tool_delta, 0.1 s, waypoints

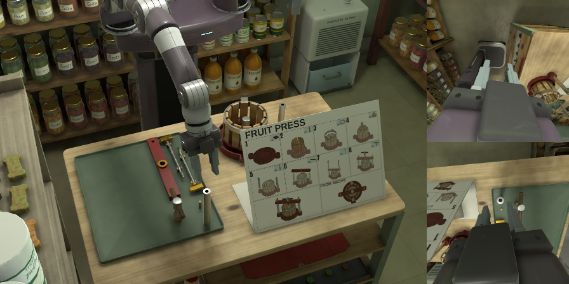R -12 1088 1014, 14 95 -26, -90 1 -44, 38. L 286 1037 1751, 0 100 0, 20 0 -98, 36. Base. Camera 2173, 0 69 72, 100 -1 0

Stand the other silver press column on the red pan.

R507505527499501501500 L501499500500500500500 B500500500
